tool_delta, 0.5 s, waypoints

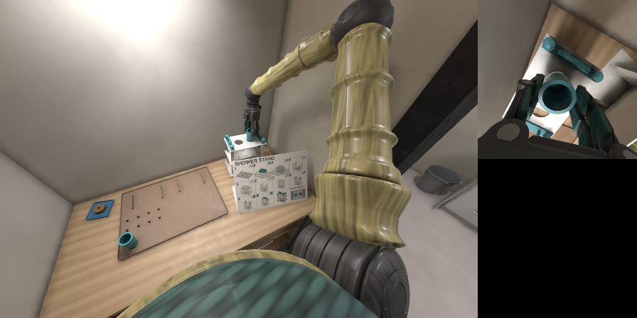R 74 538 823, 1 100 1, 56 0 -83, 56. Base. Head -36 43. Camera 829, 0 68 73, 100 0 0

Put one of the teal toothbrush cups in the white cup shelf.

R500500513500500500492 B500500500 E501500
